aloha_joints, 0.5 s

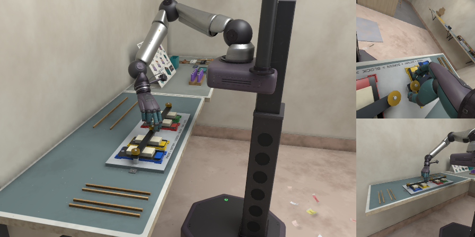R joints 16 78 54 105 144 -40 91, 329 250 65, -1 0 -100, -73 69 0, 41, tips 15 19 124, 23 74 125, 6 74 125, -10 40 63, -22 40 56. Torso joints 794. Base. Camera -136 1280 573, 30 -87 -39, -94 -33 1
[0.278, 1.353, 0.946, 1.829, 2.514, -0.697, 1.590, 0.43, 0.015, 0.019, 0.124, 0.023, 0.074, 0.125, 0.006, 0.074, 0.125, -0.010, 0.040, 0.063, -0.022, 0.040, 0.056, 0.794, 0.000, 0.000, 0.000]

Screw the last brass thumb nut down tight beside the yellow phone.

[0.071, 1.428, 1.014, 1.602, 2.397, -1.229, 1.091, 0.41, 0.015, 0.019, 0.124, 0.023, 0.075, 0.125, 0.007, 0.074, 0.125, -0.010, 0.040, 0.066, -0.021, 0.040, 0.059, 0.794, 0.000, 0.000, 0.000]
